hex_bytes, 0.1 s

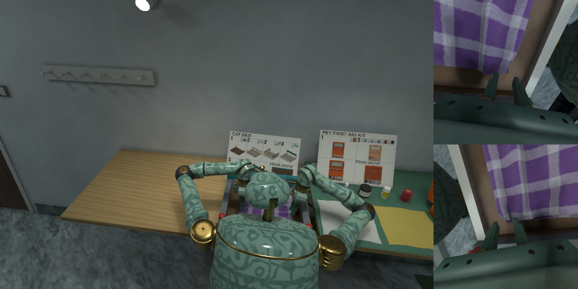R 373 946 973, -23 96 -13, 15 17 97, 30. L 131 952 1010, -4 98 -18, -15 -18 -97, 30. Base. Camera 1834, 0 51 86, 100 0 0

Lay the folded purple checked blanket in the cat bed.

7DA7D96E68008008005E27B78246F8800800800BA8800800800
